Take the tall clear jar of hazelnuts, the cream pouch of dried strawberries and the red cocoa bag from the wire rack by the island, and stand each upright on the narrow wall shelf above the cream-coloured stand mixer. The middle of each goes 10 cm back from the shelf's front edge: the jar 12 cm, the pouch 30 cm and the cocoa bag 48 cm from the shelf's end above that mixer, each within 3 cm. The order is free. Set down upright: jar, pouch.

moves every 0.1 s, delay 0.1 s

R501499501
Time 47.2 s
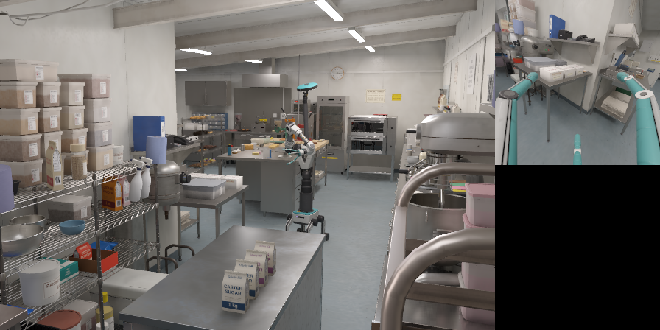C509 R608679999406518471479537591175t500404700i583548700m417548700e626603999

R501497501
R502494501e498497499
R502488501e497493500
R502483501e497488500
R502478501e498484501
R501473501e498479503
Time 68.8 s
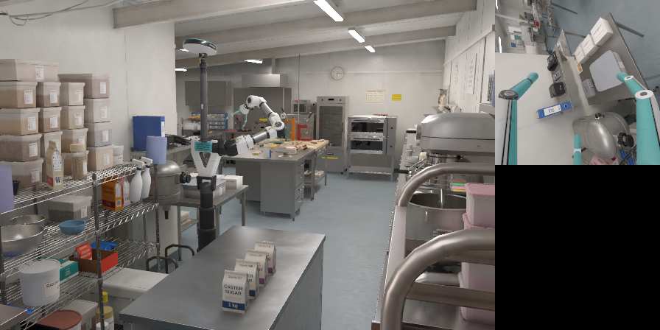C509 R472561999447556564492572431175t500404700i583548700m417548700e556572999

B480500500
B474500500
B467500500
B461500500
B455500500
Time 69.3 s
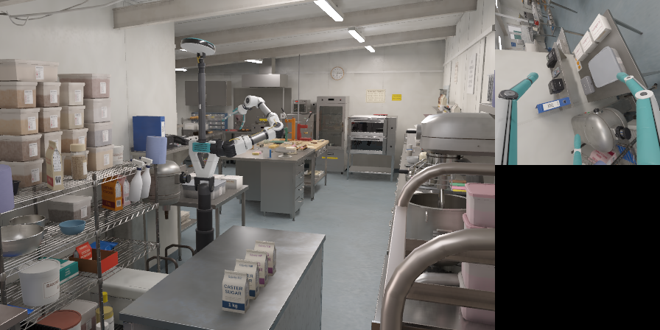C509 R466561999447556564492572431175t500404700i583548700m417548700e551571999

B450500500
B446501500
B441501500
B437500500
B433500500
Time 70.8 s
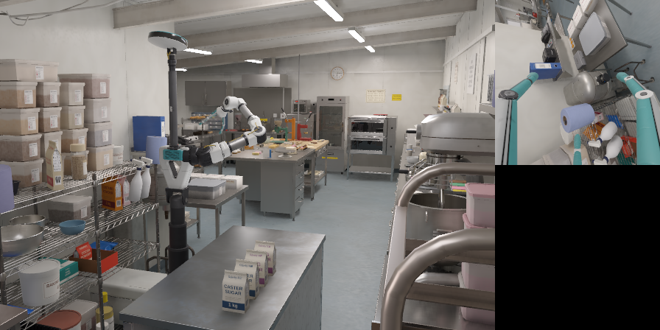C509 R429560999447556564492572431175t500404700i583548700m417548700e513571999

B433501500
B437500500
B441500500
B445500500
B449501500
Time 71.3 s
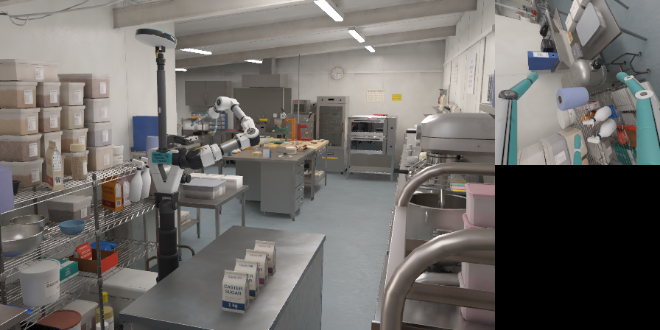C509 R417560999447556564492572431175t500404700i583548700m417548700e502571987

B454501500
B460500500
B466500500
B472500500
B479500500
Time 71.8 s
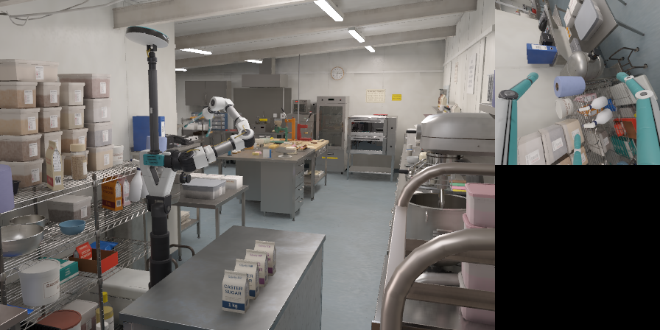C509 R410560999447556564492572431175t500404700i583548700m417548700e494571968

B486500500
B492500500
B496500500
B494500500
B488501500
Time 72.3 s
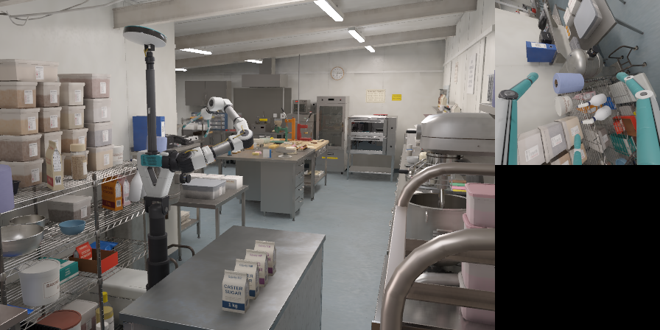C509 R408561999447556564492572431175t500404700i583548700m417548700e493571963

B481501500
B475501500
B468501500
B461502500
B454502500
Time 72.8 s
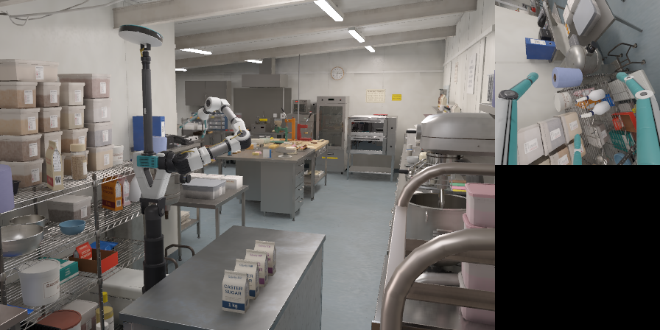C509 R403561999447556564492572431175t500404700i583548700m417548700e487571949

B449502500
B444502500
B440502500
B436502500
B433503500
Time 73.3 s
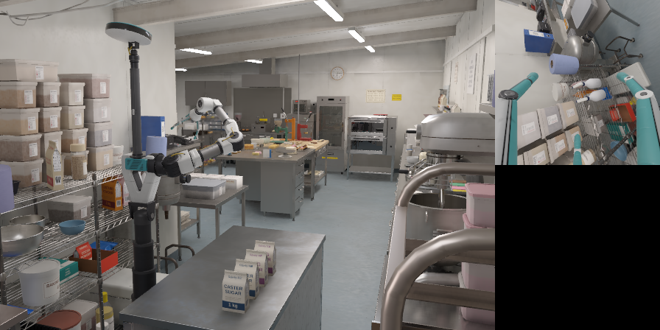C509 R391560999447556564492572431175t500404700i583548700m417548700e475571922

B430503500
B427503500
B425503499
B425503499
B425503500
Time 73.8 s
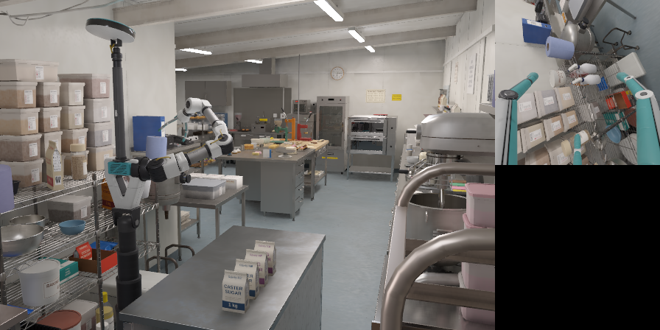C509 R375560984447556564492572431175t500404700i583548700m417548700e460571886

B426503500
B427503500
B428503500
B430503500
B434503500
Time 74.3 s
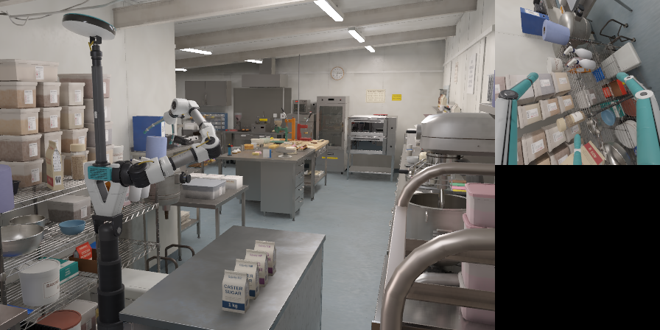C509 R361560952447556564492572431175t500404700i583548700m417548700e445571851

B438503500
B442502499
B446502499
B452502500
B458502500
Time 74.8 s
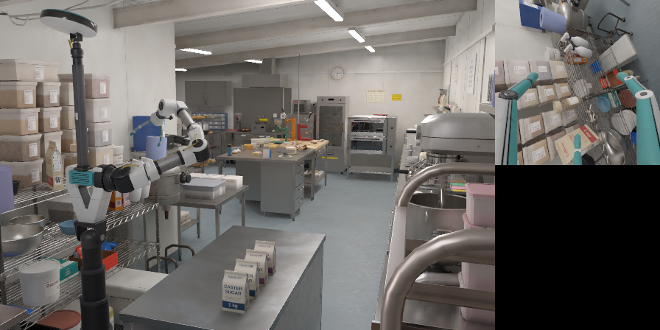C509 R350560924447556564492572431175t500404700i583548700m417548700e434571823

B464501500
B470501500
B476501500
B483501500
B491501500
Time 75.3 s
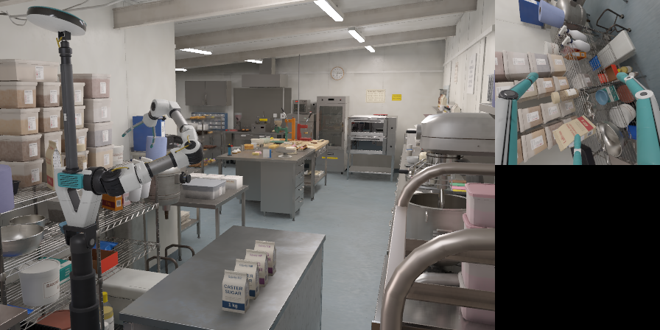C509 R344560911447556564492572431175t500404700i583548700m417548700e428571809

hold
hold
hold
hold
hold
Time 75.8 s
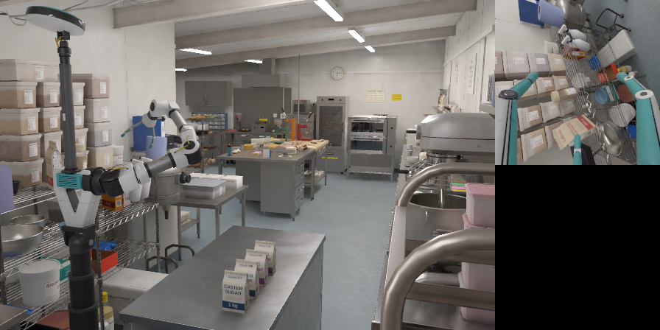C509 R344560911447556564492572431175t500404700i583548700m417548700e428571809

hold
hold
R490501497
R481502493
R469504489
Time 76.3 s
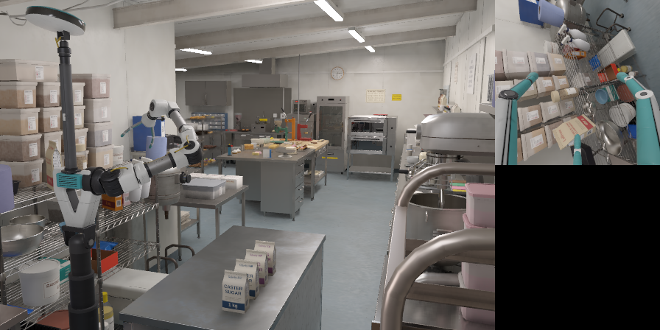C509 R342561910447556564492572431175t500404700i583548700m417548700e427571809

R460506486501501500500
R452508484
R447510483501501501500
R444510482
R443511481501500501500e489482507
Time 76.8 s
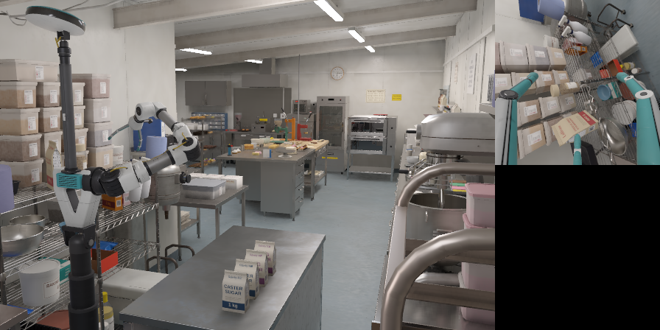C509 R322565904448554566490573432175t500404700i583548700m417548700e424565812

R443511481
R443510480501500501500
R443510481501501501500
R443511481
R444511481
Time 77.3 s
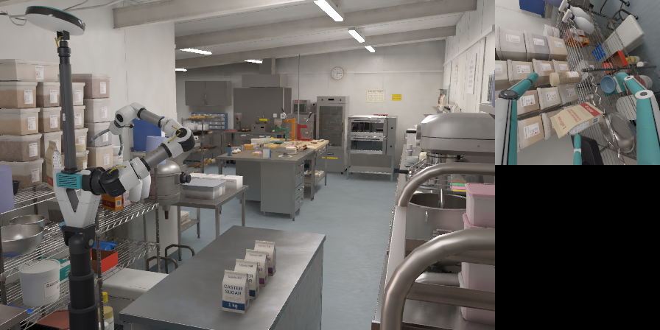C509 R299569896448553567489573433175t500404700i583548700m417548700e415554818

R444510481501500501500e471469510
R444510481
R443511480501500501500
R443511480501501501500
R443511481
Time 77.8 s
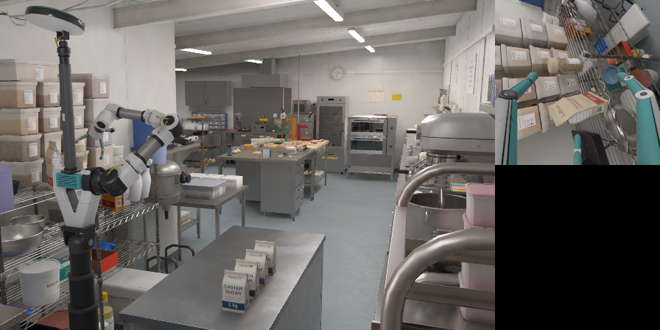C509 R275574888448552568487574434175t500404700i583548700m417548700e399538824

R444510481
R446510482501500500500e450469503
R451509483e453473500
R457508485501501501500
R467506488
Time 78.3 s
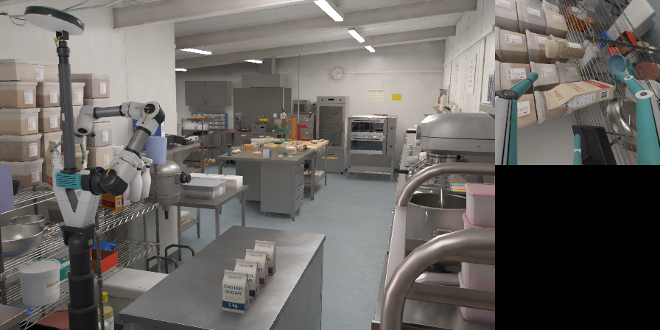C509 R253579881448551569487575435175t500404700i583548700m417548700e377525826

R476504492
R487502495
hold
hold
R498500499
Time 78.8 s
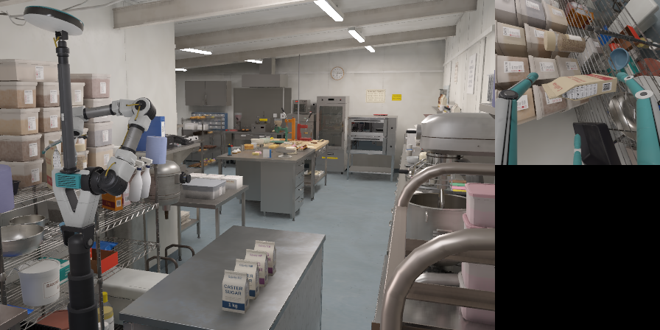C509 R247580879448550569485575435175t500404700i583548700m417548700e370522826

hold
R496501500
R493504505
R488509511
R480515519
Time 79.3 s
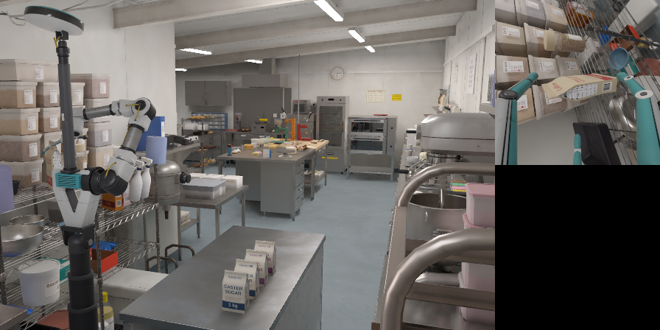C509 R246581881448550569485575435175t500404700i583548700m417548700e368522827

R475520525501501499500
R472524528e466502518
R471525529e466504518
R473524529e469507519
R475522530
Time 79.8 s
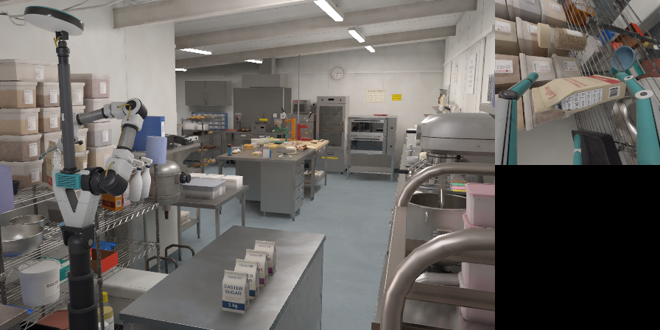C509 R235591893449550570486575436175t500404700i583548700m417548700e354524836

R477520529
R478519527
R481517522
R484514518
R487511516
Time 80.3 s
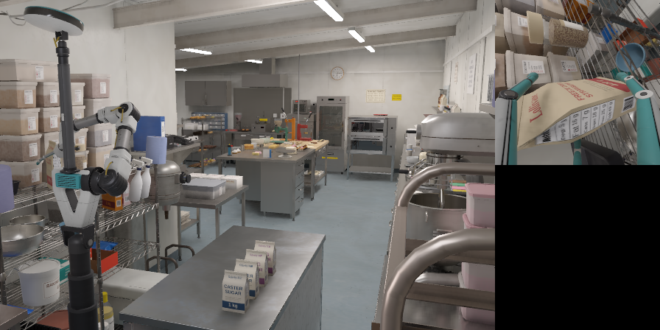C509 R227599905449550570486575436175t500404700i583548700m417548700e345529844

R488510515e486506509
R488510513
R489508511
R492506507500501500500
hold
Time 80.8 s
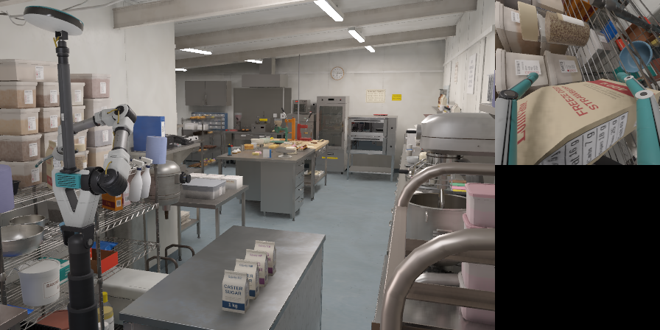C509 R222603911449550570485575436175t500404700i583548700m417548700e340531848

hold
Rt500503500i498499500m502499500
Rt500505500i496498500m504498500
Rt500505500i496498500m504498500
Rt500505500i496498500m504498500
Rt500505500i496498500m504498500
Rt500504500i496498500m504498500
Rt500504500i497498500m503498500
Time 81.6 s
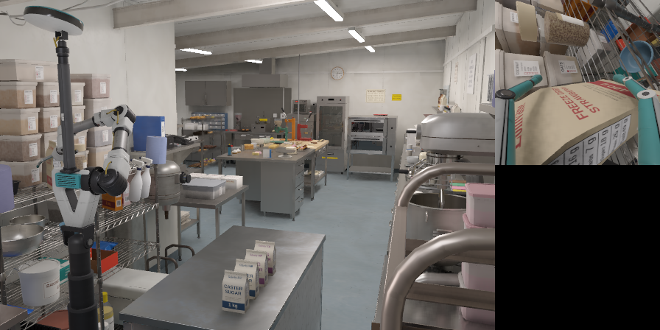C509 R222604911450550570485575436154t500418700i572542700m428542700e339531848

R499499499t500504500i497498500m503498500
Rt500504500i497498500m503498500
Rt500504500i497498500m503498500
Rt500504500i497498500m503498500
Rt500504500i497498500m503498500
Rt500504500i497498500m503498500
Rt500504500i497498500m503498500
Rt500504500i497498500m503498500
Rt500504500i497498500m503498500
Rt500504500i497498500m503498500
Rt500504500i497498500m503498500
